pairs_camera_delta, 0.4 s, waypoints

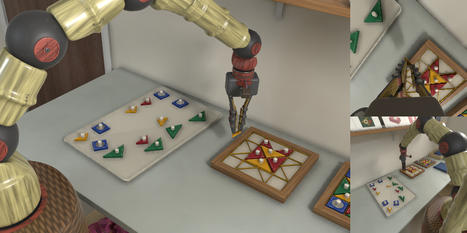R 196 26 1298, -1 83 56, 100 -1 4, 10. Base. Camera 832, 1 -83 -56

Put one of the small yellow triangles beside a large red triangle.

position x=+55 y=+22 z=-10 rotation rx=-0.1 ry=-6.5 rz=-4.8 grip=-3 | base forward=+0 left=+0 turn_left=+0.0
